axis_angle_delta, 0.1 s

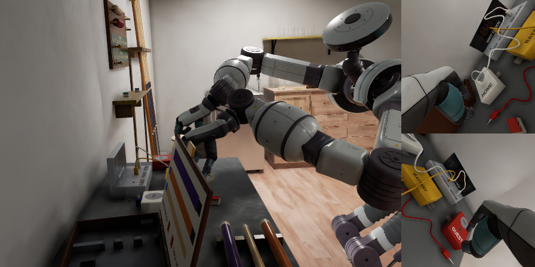R 824 13 106, 24 -34 -91, 94 33 12, 14, tips 21 34 153, 23 82 155, 9 54 92. L 753 460 112, 13 51 -85, -98 -7 -19, 14, tips 21 -34 153, 23 -82 155, 9 -55 92. Base. Camera 652 1478 441, 7 -98 -20, -100 -7 -4

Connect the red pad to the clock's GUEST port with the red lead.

right position: -1.4 -1.0 -2.5; rotation: -0.96 -0.10 0.28 7.2; gripper: 1.3; thumb: 0.0 0.0 0.0; index: 0.0 0.0 0.0; middle: 0.0 0.0 0.0
left position: -0.3 -0.1 -2.1; rotation: 0.86 0.39 -0.33 9.3; gripper: 1.4; thumb: 0.0 0.0 0.0; index: 0.0 0.0 0.0; middle: 0.0 0.0 0.0
base: 0.0 0.0 0.0
